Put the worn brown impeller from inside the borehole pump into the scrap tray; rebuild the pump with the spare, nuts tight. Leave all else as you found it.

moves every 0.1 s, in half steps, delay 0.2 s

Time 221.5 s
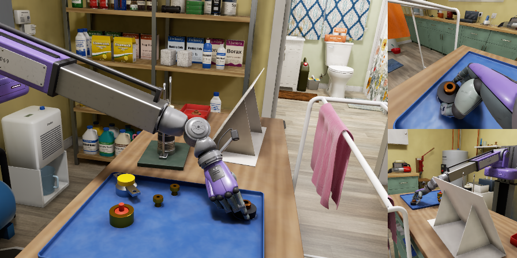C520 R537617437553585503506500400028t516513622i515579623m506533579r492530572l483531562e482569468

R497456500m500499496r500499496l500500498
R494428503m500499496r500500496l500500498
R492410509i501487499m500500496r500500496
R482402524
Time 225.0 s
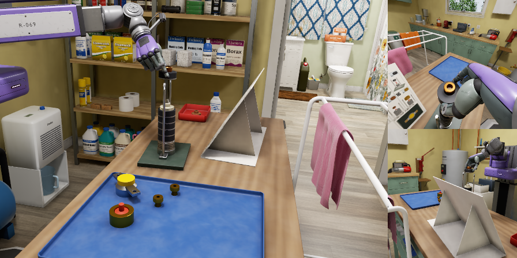C520 R480549523553585502505500400028t515513622i515579623m507533570r492529565l484531556e426511539

hold
Rt501512498
hold
R497508497
R497526497
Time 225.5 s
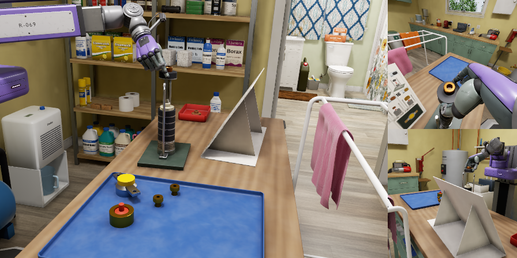C520 R480549522553585502505500400028t516512622i515579623m507533570r492529565l484531556e427511539

R499544499t500511498
R499556499
R497558497
R497556497
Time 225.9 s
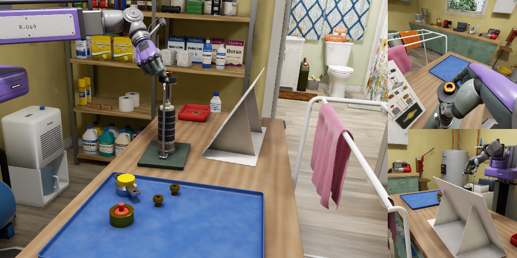C520 R480554522553585502505500400028t516513622i515579623m507533570r492529565l484531556e426515539

R497550497
R497544497
R497536497
R499528499
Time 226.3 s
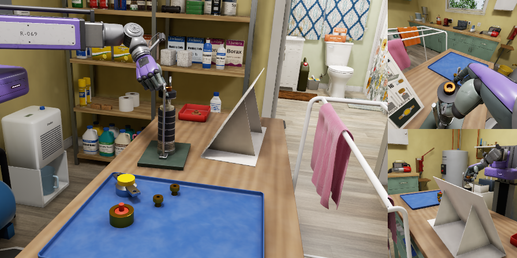C520 R480567522553585502505500400028t516513622i515579623m507533570r492529565l484531556e426526539

R499522499
R499518499
R499512499
hold
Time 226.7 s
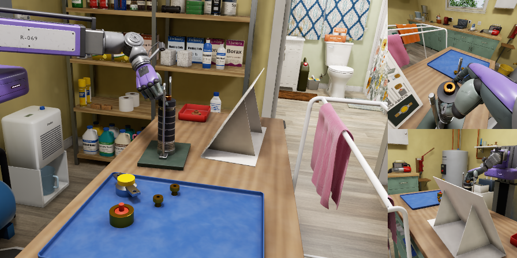C520 R480573522553585502505500400028t516513622i515579623m507533570r492529565l484531556e426531539

R497500497
hold
Rt499510498
Rt499508499i501492500
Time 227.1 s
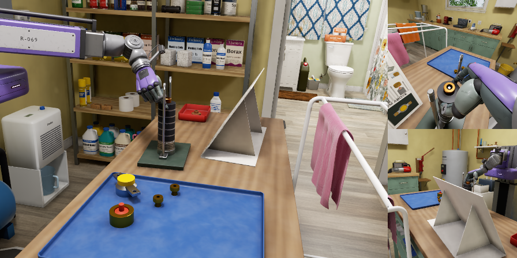C520 R480575522553585503505500400028t516513622i515579623m507533570r492529565l484531556e426531538

R499500499500500497500t500503500i500497500r500500499
Rt500499500i500501500r500500501l499500500
R499498499500500497500r499500500l500500499
R499498499500500497500t500499500r500500499l501500500
R499500499500500497500t500499500i500501500r500500499l501500500
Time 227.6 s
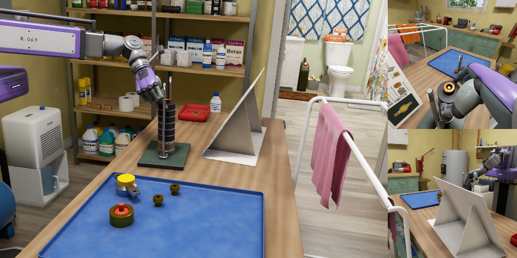C520 R480575522554584503505500400030t516512622i515581623m507533570r492528565l483531556e426532538

R499496499500500497500t500497500i500503500
R499484499t500495500i500507500m500500505r500500503l499500504
R499468499501500501500t499497500i500505500m500501510r500499505l499500505
R497456497502500504500t499500500m499501511r499502509l499501510
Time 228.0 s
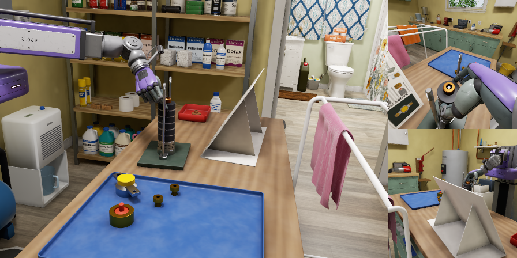C520 R480574522555583502505500400033t516510622i515583623m507533570r492528565l484531556e425531539

R491446497m499503510r499502507l500500506
R477444498500500503500i500499500m499503507r499503507l500501507
R466448498m500501503r500501503l500501504
R467458499m500501503r500501503l499501504
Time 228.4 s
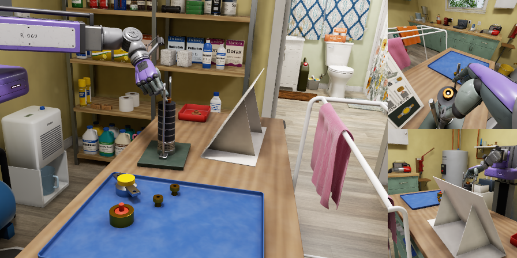C520 R479565522553584503505500400037t515508622i515587623m506534582r491530574l482531564e424523538

R476470499m500501502l500501502
R487484499l500501503
hold
hold
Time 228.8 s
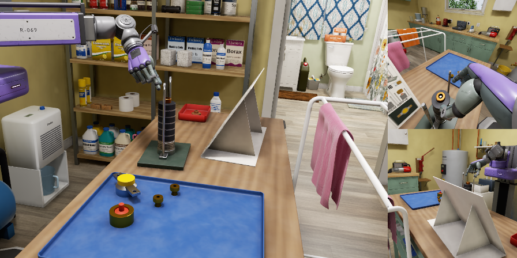C520 R473558522553585503505500400037t515509622i515586623m506536586r491531578l482532569e419518538

Rl500500501
Rt500498500i501503500m500502504r500500501
Rt500492501i502509499m499510519r499504514l500501506
Rt500486500i502514497m498536533r497519533l496512524
Rt500484499i505514497m498557531r496552541l492539534
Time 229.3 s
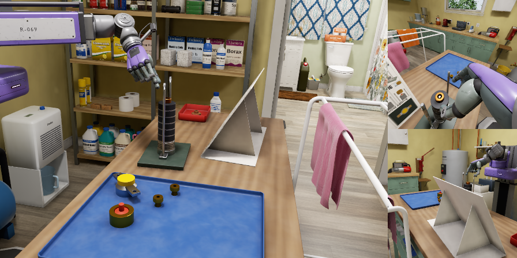C520 R473557522553585503505500400043t515506623i516590622m506539592r491532582l482533571e419518538

Ri503509498m499550518r496566527l489560524
Ri503504499m499533504r499554509l492553507
Rm500518500r501526498l498533494
Rt500499500r501511497l501514494
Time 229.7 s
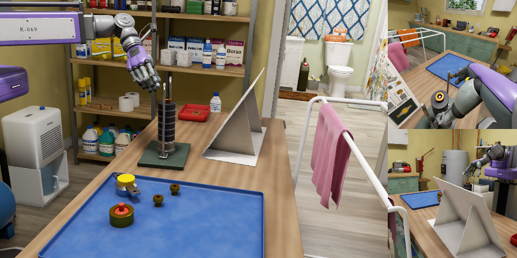C520 R473557522553585503505500400093t515491622i520603619m504595623r487595622l471587605e419518538

R497496497t500503500i500499500m500498499r500502499l501498501
R497478497t500506500i500495501m500490499r500497499l501497502
R501458496t500509500i500492502m500489499r500492500
R510436484499494501500t500511500i500491502m500496500r500490500l500497501
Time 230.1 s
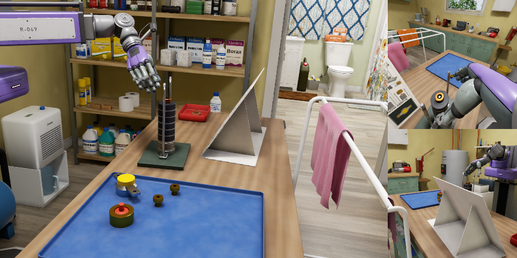C520 R473556522553585503505500400092t515493622i521601619m504599623r488603620l472596602e419516538

R521428470494486503500t500505500i500492502m500496500r500495500l500496502
R536450448492476506500t500505500r500496500l500497501
R548482432490468507500t500502500i500495501r500497500
R552502420490464507500i500498501
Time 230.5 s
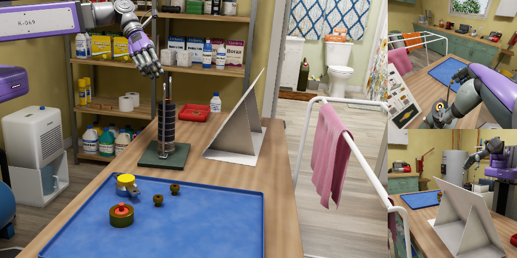C520 R477544517550586505514498401075t515502622i521591622m504592622r488594620l472592603e422507532

R548506413489462506500
R540510406489464506500i500501500
R535516400487464507500i500501500
R528528399487464507500i500501500
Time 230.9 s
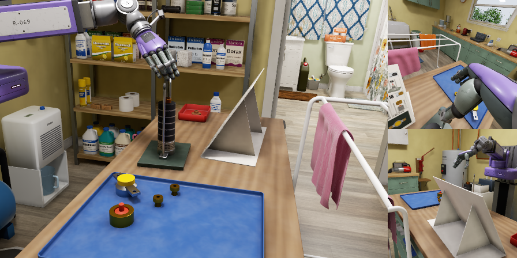C520 R487545501543590511539492408071t515504622i521590623m504591622r488592620l472592603e427507515

R518540401489464506500
R511550402490464507500
R509554404489464509500
R504558404487462507500
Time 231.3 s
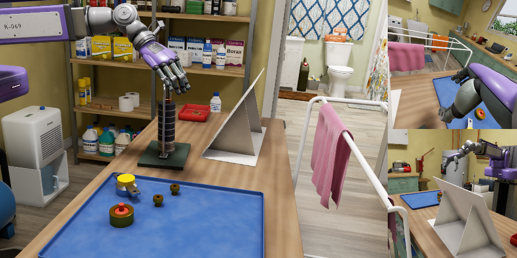C520 R491553481534593514562489422072t515504622i521590623m504591622r488592620l472592603e429513494

R498558407487462507500
R490558407489464509500
R484558410489464509500
R475558413490464507500
